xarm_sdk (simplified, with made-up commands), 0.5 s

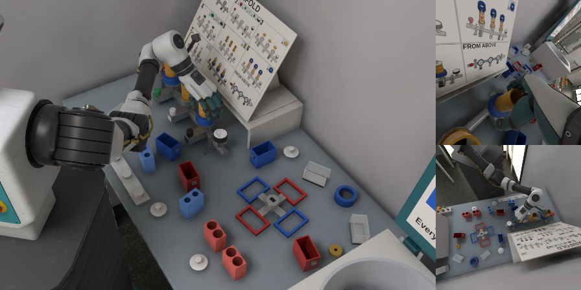R 526 -302 132, 0 -1 -100, -40 -92 1, 73, tips 15 3 124, 22 91 125, 4 91 125, -12 90 121, -27 90 108. Base. Camera -555 -525 1186, 66 11 -74, 17 -99 0
arm.set_servo_cartesian([526.2, -302.5, 132.4, 179.7, -0.1, -23.3])
arm.set_gripper_position(644)
arm.move_thumb(14.9, 3.0, 124.4)
arm.move_index(21.6, 90.6, 125.5)
arm.move_middle(4.2, 90.8, 125.1)
arm.move_ring(-12.1, 90.5, 121.4)
arm.move_little(-26.8, 89.9, 108.4)
base.move(0.0, 0.0, 0.0)

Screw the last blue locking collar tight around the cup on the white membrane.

arm.set_servo_cartesian([521.9, -312.5, 204.3, 179.8, -0.1, -2.1])
arm.set_gripper_position(641)
arm.move_thumb(15.1, 2.9, 124.4)
arm.move_index(21.6, 91.0, 125.4)
arm.move_middle(4.3, 91.7, 125.2)
arm.move_ring(-12.1, 90.7, 121.3)
arm.move_little(-26.8, 90.1, 108.4)
base.move(-0.1, 0.0, 0.0)
